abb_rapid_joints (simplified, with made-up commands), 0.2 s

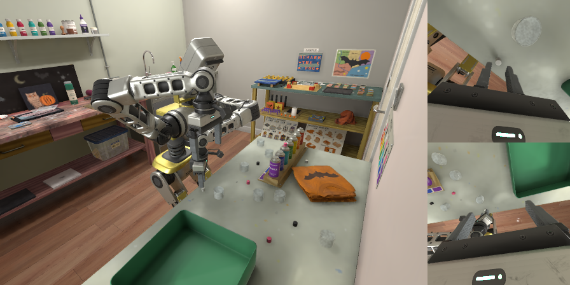R joints -10 134 33 101 -44 96 -150, 357 -298 312, 0 0 -100, 0 -100 0, 110. L joints 99 -22 -97 92 -82 79 141, 224 -177 49, 0 0 -100, 47 -88 0, 31. Torso joints 317. Base. Camera 718 -777 632, -51 73 -45, 83 56 -4
T_ROB_R: MoveAbsJ [-10.3,133.6,32.7,101.1,-44.4,95.7,-149.5], v10, fine, tool0;
T_ROB_R: g_MoveTo 110.0;
T_ROB_L: MoveAbsJ [98.7,-21.9,-97.4,92.3,-82.3,78.9,140.9], v10, fine, tool0;
T_ROB_L: g_MoveTo 31.0;
Set_torso [317.2];
Set_base [0.0,0.0,0.0];

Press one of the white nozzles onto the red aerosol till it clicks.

T_ROB_L: MoveAbsJ [96.9,-22.9,-99.9,91.4,-83.6,77.3,140.6], v100, fine, tool0;
Set_base [-0.1,0.0,0.0];
